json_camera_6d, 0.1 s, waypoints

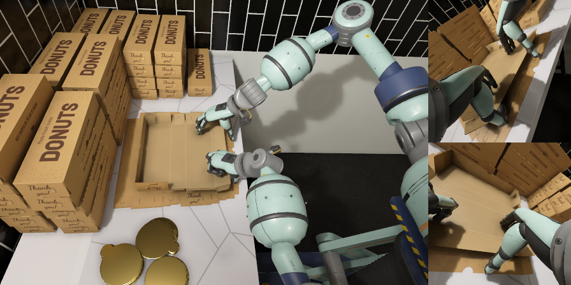R 5 -28 910, -1 65 76, -96 -21 16, 96, tips 15 -12 123, 21 106 124, 4 107 125, -13 107 122. L 21 96 827, -15 58 80, 81 54 -24, 28, tips 16 -17 107, 16 -77 107, 6 -44 74, -10 -40 66. Camera 701, 5 -64 -77
{"right": {"position": [0.005, -0.028, 0.910], "rotation": [-0.265, 0.734, -0.625, -0.964, -0.210, 0.162], "gripper": 0.096, "thumb": [0.015, -0.012, 0.123], "index": [0.021, 0.106, 0.124], "middle": [0.004, 0.107, 0.125], "ring": [-0.013, 0.107, 0.122]}, "left": {"position": [0.021, 0.096, 0.827], "rotation": [0.571, -0.613, 0.546, 0.808, 0.539, -0.239], "gripper": 0.028, "thumb": [0.016, -0.017, 0.107], "index": [0.016, -0.077, 0.107], "middle": [0.006, -0.044, 0.074], "ring": [-0.010, -0.040, 0.066]}}

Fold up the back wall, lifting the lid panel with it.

{"right": {"position": [0.008, -0.022, 0.917], "rotation": [-0.269, 0.731, -0.628, -0.963, -0.183, 0.199], "gripper": 0.088, "thumb": [0.015, -0.012, 0.123], "index": [0.021, 0.106, 0.124], "middle": [0.004, 0.098, 0.128], "ring": [-0.013, 0.107, 0.122]}, "left": {"position": [0.008, 0.092, 0.822], "rotation": [0.575, -0.608, 0.548, 0.803, 0.549, -0.234], "gripper": 0.027, "thumb": [0.016, -0.018, 0.107], "index": [0.016, -0.076, 0.107], "middle": [0.006, -0.044, 0.073], "ring": [-0.010, -0.040, 0.066]}}
